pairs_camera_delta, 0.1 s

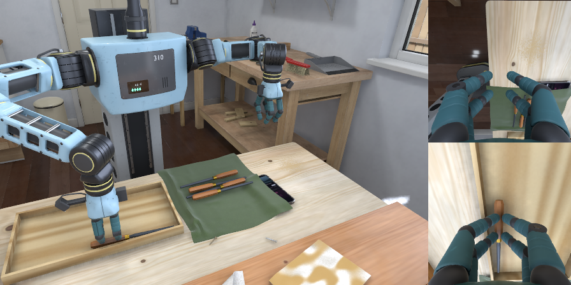R -249 218 703, -1 88 47, -36 -44 82, 3, tips 19 -7 131, 19 12 131, -19 10 131, -19 -10 131. L 190 -89 1049, -1 88 47, 41 43 -80, 22, tips 19 19 131, 19 -19 131, -19 -19 131, -19 19 131. Base. Camera 561, 1 -88 -47

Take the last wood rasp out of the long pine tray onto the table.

R: position x=-4 y=-3 z=+10 grip=-3 thumb thumb_x=+0 thumb_y=+3 thumb_z=+0 index index_x=+0 index_y=-4 index_z=+0 middle middle_x=+0 middle_y=-5 middle_z=+0 ring ring_x=+0 ring_y=+5 ring_z=+0 | L: position x=+0 y=+0 z=+0 grip=+1 thumb thumb_x=+0 thumb_y=+0 thumb_z=+0 index index_x=+0 index_y=+0 index_z=+0 middle middle_x=+0 middle_y=+0 middle_z=+0 ring ring_x=+0 ring_y=+0 ring_z=+0 | base forward=+0 left=+0 turn_left=+0.0
